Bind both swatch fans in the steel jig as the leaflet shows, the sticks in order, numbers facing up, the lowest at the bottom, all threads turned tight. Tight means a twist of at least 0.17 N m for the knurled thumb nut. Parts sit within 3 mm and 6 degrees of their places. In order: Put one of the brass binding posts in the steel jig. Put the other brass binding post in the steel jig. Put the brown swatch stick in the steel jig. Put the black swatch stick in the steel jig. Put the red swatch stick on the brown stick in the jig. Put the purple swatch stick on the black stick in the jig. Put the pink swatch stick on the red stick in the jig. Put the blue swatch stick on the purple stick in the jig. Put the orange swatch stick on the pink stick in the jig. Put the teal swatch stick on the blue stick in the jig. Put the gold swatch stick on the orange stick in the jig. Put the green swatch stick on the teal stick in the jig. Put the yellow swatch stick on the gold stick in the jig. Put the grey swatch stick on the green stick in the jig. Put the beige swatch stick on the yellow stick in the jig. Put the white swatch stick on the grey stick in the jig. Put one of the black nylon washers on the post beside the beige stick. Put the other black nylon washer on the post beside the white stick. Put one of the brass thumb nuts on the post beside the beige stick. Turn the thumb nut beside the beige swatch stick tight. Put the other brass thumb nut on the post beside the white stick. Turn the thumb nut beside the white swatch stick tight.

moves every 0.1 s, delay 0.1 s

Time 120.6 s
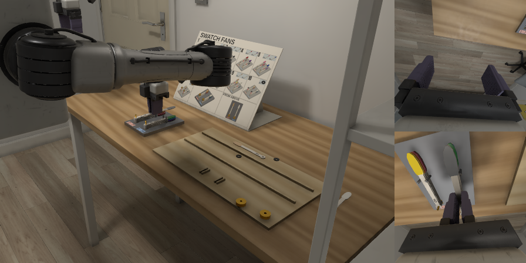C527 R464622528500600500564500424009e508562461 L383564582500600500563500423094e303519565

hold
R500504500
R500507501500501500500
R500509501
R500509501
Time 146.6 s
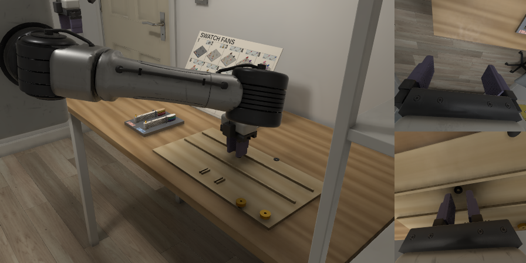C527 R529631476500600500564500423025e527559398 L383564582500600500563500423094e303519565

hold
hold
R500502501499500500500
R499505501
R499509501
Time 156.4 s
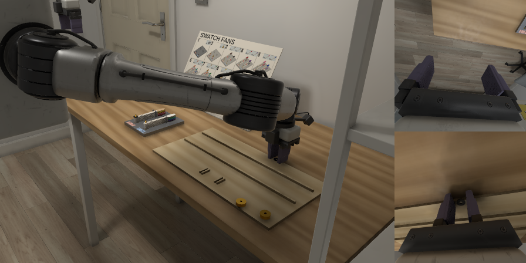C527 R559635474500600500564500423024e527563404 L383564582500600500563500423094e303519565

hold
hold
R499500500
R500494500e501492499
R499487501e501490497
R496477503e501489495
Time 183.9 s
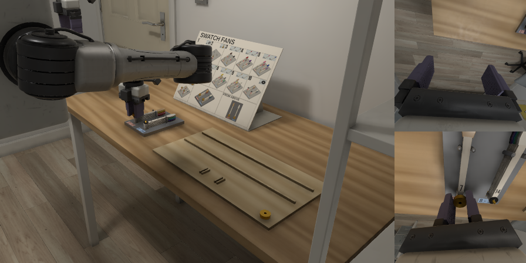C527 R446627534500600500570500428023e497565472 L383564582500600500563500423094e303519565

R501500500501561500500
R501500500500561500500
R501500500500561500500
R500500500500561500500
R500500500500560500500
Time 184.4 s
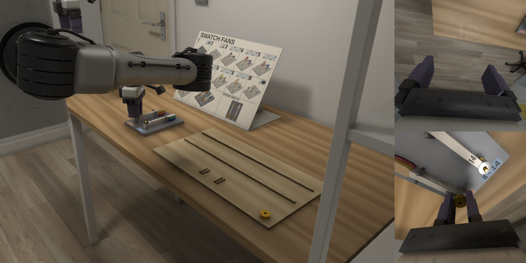C527 R446627534500600501466500406023e497570471 L383564582500600500563500423094e303519565

R500500500500560500500
R500500500500561500500
R500500500500561500500
R501500500500561500500
R501500500500561500500
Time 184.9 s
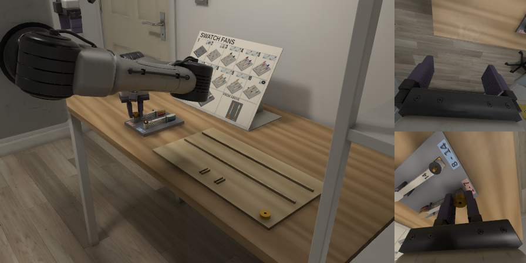C527 R446627534500600501401500488023e496576469 L383564582500600500563500423094e303519565

R501500500500561500500
R501500500499560499500
R501500500499560499500
R501500500500560500500
R501500500500561500500e492520496
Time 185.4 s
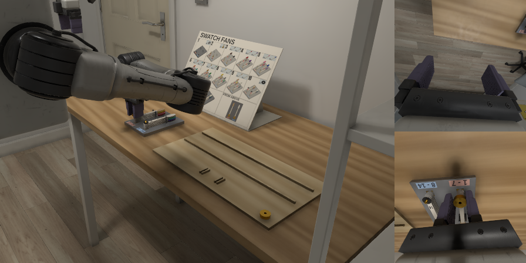C527 R446627534500600500444500583023e493584468 L383564582500600500563500423094e303519565

R500501500500561500500
R500501500499561500500
R500500500500556500500
R500500500500536500500
R500500500500514500500
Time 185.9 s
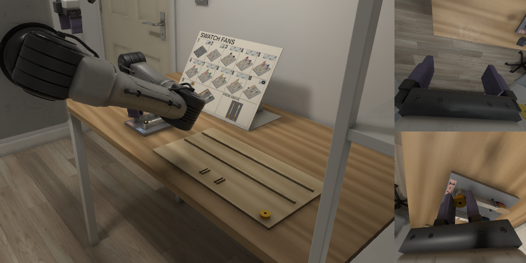C527 R446627534500600500544500590023e489593466 L383564582500600500563500423094e303519565

hold
hold
R500500500500500500510
R500500500500500500508
hold
hold
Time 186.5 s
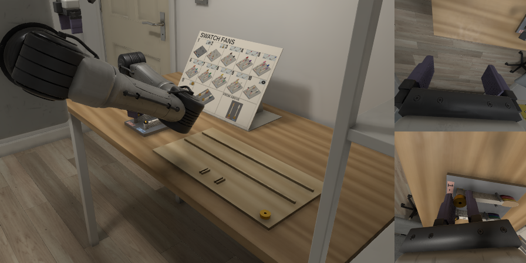C527 R446627534500600500549500587028e489593466 L383564582500600500563500423094e303519565

hold
hold
R500500500500496500500
R500500500500475500500
R500500500500453500500
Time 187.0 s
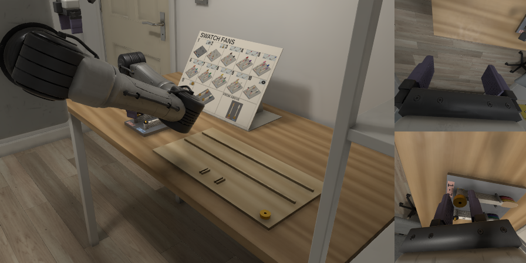C527 R446627534500600500536500593031e490592466 L383564582500600500563500423094e303519565

R500500500500442500500
R500500500500440500500
R500500500500440500500
R500499500500439500500
R500499500500439500500
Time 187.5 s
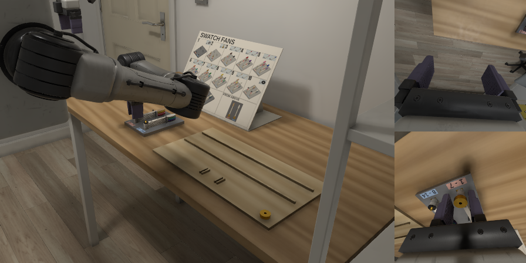C527 R446627534500600500434501575031e494582468 L383564582500600500563500423094e303519565

R500500500500440500500
R500500500500440500500
R500500500500440500500
R500500500500439500500
R500500500500439501500
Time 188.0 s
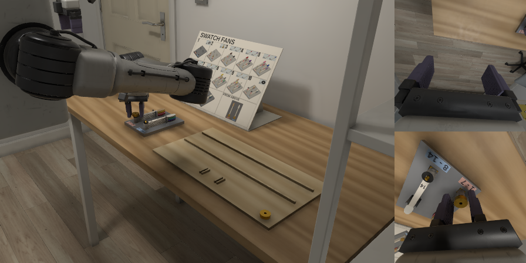C527 R446627534501600500403501475031e496574470 L383564582500600500563500423094e303519565

R500499500500439501500
R500499500500440500500
R500500501500440500500
R499500500500440500500
R500500500500439500500
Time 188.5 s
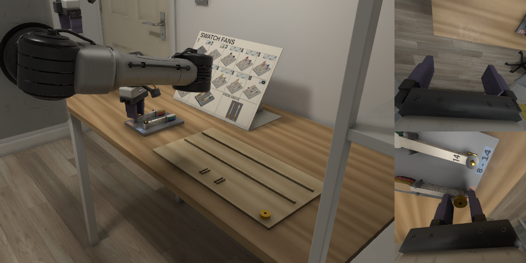C527 R446627534500600500479500402031e497568471 L383564582500600500563500423094e303519565

R500500500500439500500
R501500500500440500500
R500500500500440500500
R500500500500440500500
R500500500500439500500
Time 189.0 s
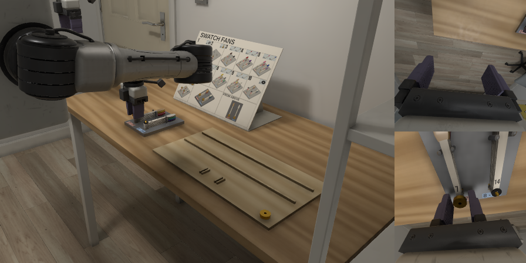C527 R446627534500600500578500438031e497563473 L383564582500600500563500423094e303519565

R500500500500440500500
R500500500500439500500
R500499500500439500500
R500500500500444500469
R500500500500464500500
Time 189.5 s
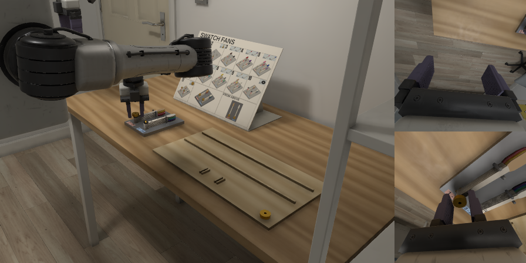C527 R446627534499600500591501540031e497560474 L383564582500600500563500423094e303519565

R500500500
hold
hold
hold
R500500500500504500500
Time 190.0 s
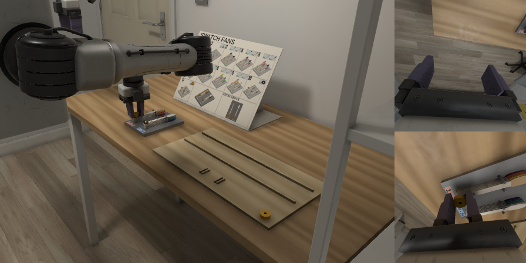C527 R446627534500600500586500551024e497559474 L383564582500600500563500423094e303519565

R500500500500524500500
R500500500500547500500
R500500500500558500500
R500500500500560500500
R500500500500561500500e500510498
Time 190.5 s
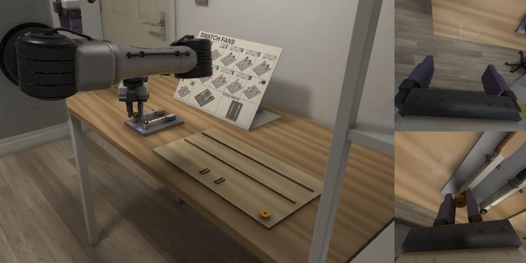C527 R446627534500600500599500486024e497561473 L383564582500600500563500423094e303519565

R500500500500561500500
R500500500500561500500
R501500500500561500500
R501500500500561500500
R501500500500561500500
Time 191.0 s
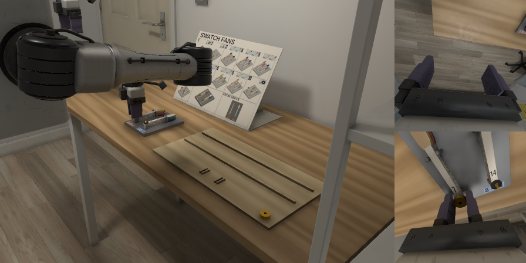C527 R446627534500600500521500402024e497566472 L383564582500600500563500423094e303519565

R501500500500560500500
R501500500500560500500
R501500500500561500500
R501500500500561499500
R501500500500561499500e497514497
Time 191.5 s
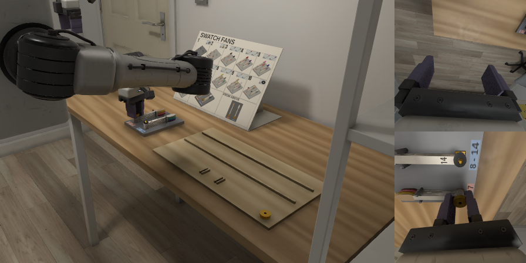C527 R446627534500600500422500438024e497571470 L383564582500600500563500423094e303519565

R501500500500561499500
R501500500500560500500
R501500500500560500500
R501500500500561500500
R501500500499561499500
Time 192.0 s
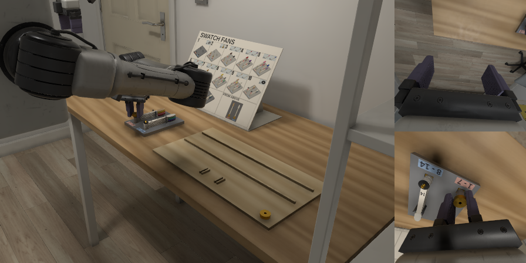C527 R446627534500600501409500542024e495579469 L383564582500600500563500423094e303519565

R501501500499560500500
R500500500500560500500
R500500499500560499500
R500500499500560499500
R500500500500561500500
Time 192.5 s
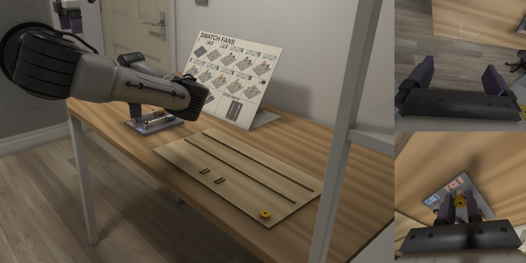C527 R446627534500600500497500600024e492587467 L383564582500600500563500423094e303519565

R500500500500557500500
R500500500500536500500
hold
hold
hold
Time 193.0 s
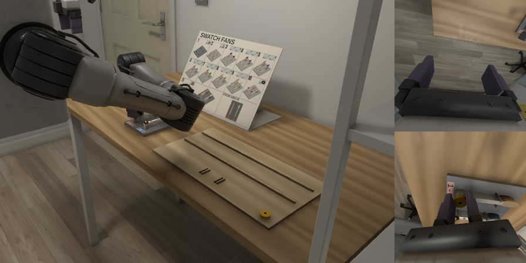C527 R446627534500600500549500587024e489592466 L383564582500600500563500423094e303519565

R500500500500500500510
R500500500500500500508
hold
hold
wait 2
R500500500500487500500
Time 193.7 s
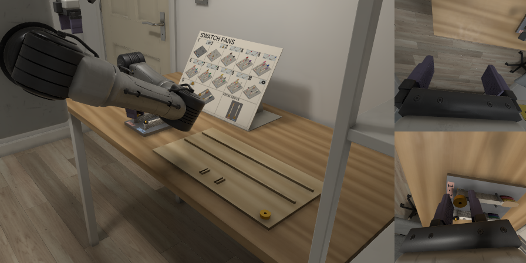C527 R446627534500600500549500587032e490592466 L383564582500600500563500423094e303519565

R500500500500464500500
R501500500500447500500
R501500500499440500500
R500500500499439500500
R499500500500440500500
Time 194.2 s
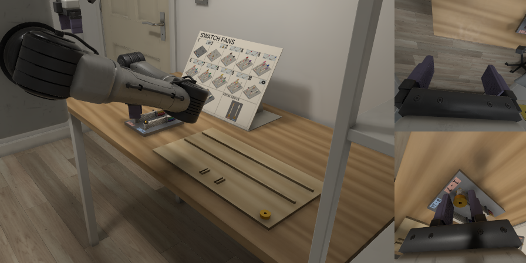C527 R446627534501600500473501596032e493584468 L383564582500600500563500423094e303519565

R499500500500440501500
R500500500500440500500
R500499500500440500500e504489502
R500499500500440500500
R500500500500440500500
